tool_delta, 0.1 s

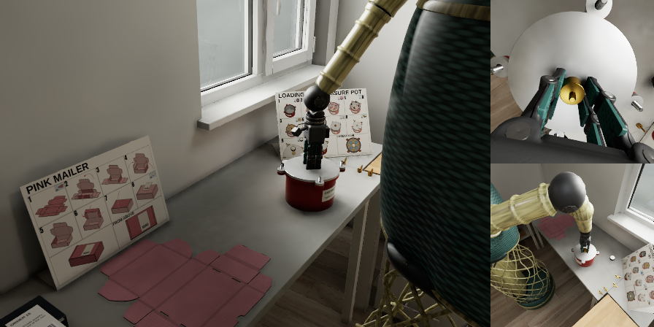R 235 655 1364, 0 100 0, -11 0 99, 31. Base. Camera 810, 0 44 90, 100 0 0

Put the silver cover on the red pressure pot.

R500499500500500501512 B500500500
